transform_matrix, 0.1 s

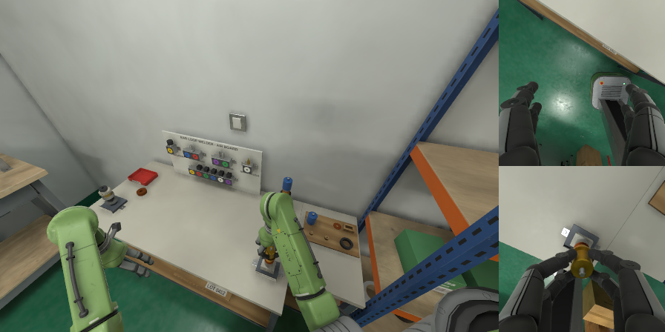R 422 -126 154, 0 -1 -100, 3 -100 1, 15, tips 18 -14 147, 18 17 146, -18 16 147, -18 -16 147. L 394 355 197, 0 0 -100, 0 -100 0, 126, tips 18 74 147, 18 -74 147, -18 -74 147, -18 74 147. Base. Camera 118 -10 804, 78 -9 -62, -12 -99 0
right matrix: 0.999 0.034 -0.003 0.422 0.034 -0.999 -0.007 -0.126 -0.004 0.007 -1.000 0.154; gripper: 0.015; thumb: 0.018 -0.014 0.147; index: 0.018 0.017 0.146; middle: -0.018 0.016 0.147; ring: -0.018 -0.016 0.147
left matrix: 1.000 0.000 -0.002 0.394 0.000 -1.000 0.000 0.355 -0.002 0.000 -1.000 0.197; gripper: 0.126; thumb: 0.018 0.074 0.147; index: 0.018 -0.074 0.147; middle: -0.018 -0.074 0.147; ring: -0.018 0.074 0.147
base: 0.000 0.000 0.000

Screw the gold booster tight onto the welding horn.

right matrix: 1.000 0.029 -0.003 0.422 0.029 -1.000 -0.007 -0.126 -0.003 0.007 -1.000 0.155; gripper: 0.013; thumb: 0.018 -0.016 0.147; index: 0.018 0.013 0.147; middle: -0.018 0.017 0.147; ring: -0.018 -0.015 0.147
left matrix: 1.000 0.000 -0.001 0.394 0.000 -1.000 0.000 0.355 -0.001 0.000 -1.000 0.197
